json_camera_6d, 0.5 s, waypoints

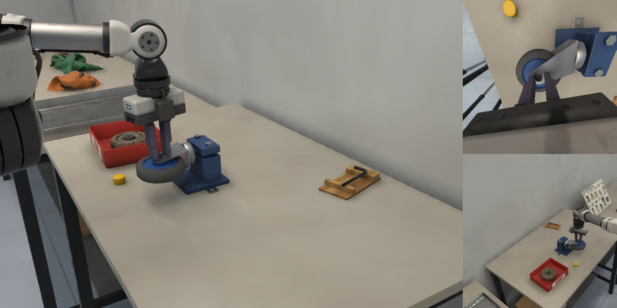R -144 -5 974, 4 92 39, 76 -28 58, 19. Base. Camera 473, -4 -92 -39
{"arm": {"position": [-0.144, -0.005, 0.974], "rotation": [-0.645, -0.269, 0.715, 0.763, -0.281, 0.582], "gripper": 0.019}, "base": [0.000, 0.000, 0.000]}

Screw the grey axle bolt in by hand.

{"arm": {"position": [-0.143, -0.005, 0.973], "rotation": [-0.917, -0.118, 0.380, 0.395, -0.374, 0.839], "gripper": 0.000}, "base": [0.000, 0.000, 0.000]}
